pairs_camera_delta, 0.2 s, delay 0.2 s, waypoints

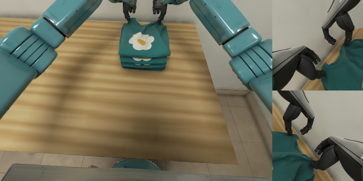R 96 -334 554, -9 29 95, -25 -93 26, 34, tips 15 23 124, 21 71 125, 4 71 125. L -24 -342 557, 11 30 95, -33 91 -25, 34, tips 15 -22 124, 21 -71 125, 4 -71 125. Base. Camera 1220, 0 -51 -86

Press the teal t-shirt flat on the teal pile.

R: position x=-1 y=-2 z=-20 rotation rx=-1.5 ry=+0.0 rz=+0.0 grip=+1 thumb thumb_x=+0 thumb_y=+0 thumb_z=+0 index index_x=+0 index_y=+0 index_z=+0 middle middle_x=+0 middle_y=+0 middle_z=+0 | L: position x=+0 y=-2 z=-20 rotation rx=-1.3 ry=-0.4 rz=+0.3 grip=+1 thumb thumb_x=+0 thumb_y=+0 thumb_z=+0 index index_x=+0 index_y=+0 index_z=+0 middle middle_x=+0 middle_y=+0 middle_z=+0 | base forward=-1 left=+0 turn_left=+0.0
